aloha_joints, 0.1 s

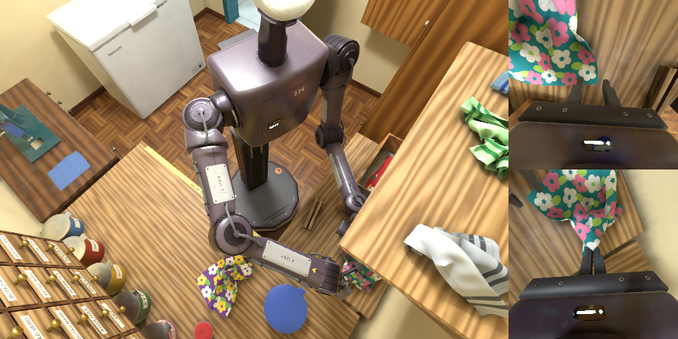R joints 78 20 -107 61 -43 6 46, 627 -62 916, 21 33 -92, 98 -8 20, 3. L joints 18 -4 -21 77 1 -93 -42, 530 67 886, 5 3 -100, -89 -45 -6, 35. Torso joints 860. Base. Camera 479 -291 1879, -37 19 -91, 52 85 -4
[0.315, -0.076, -0.374, 1.344, 0.009, -1.628, -0.728, 0.32, 1.363, 0.351, -1.870, 1.064, -0.758, 0.097, 0.808, 0.03, 0.860, 0.000, 0.000, 0.000]

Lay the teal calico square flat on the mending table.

[0.319, -0.085, -0.361, 1.293, 0.008, -1.591, -0.729, 0.32, 1.363, 0.351, -1.871, 1.065, -0.758, 0.097, 0.807, 0.04, 0.860, 0.000, 0.000, 0.000]
